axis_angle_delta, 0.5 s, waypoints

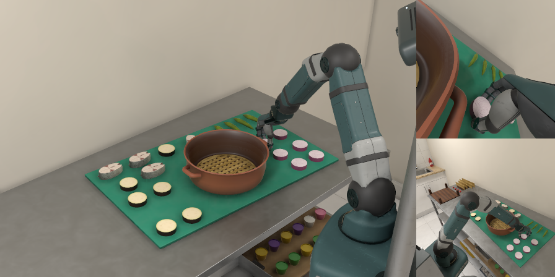R 516 -363 26, 0 0 -100, 77 -64 0, 44, tips 15 15 124, 21 75 125, 4 74 125. Base. Camera -178 1218 1080, 43 -74 -52, -86 -50 0

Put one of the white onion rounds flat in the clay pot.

position: 0.0 0.8 7.0; rotation: 0.03 -0.06 1.00 0.5; gripper: 3.0; thumb: 0.0 0.7 -0.1; index: 0.0 -0.5 -0.1; middle: 0.0 -0.2 -0.1
base: 0.0 0.0 0.0
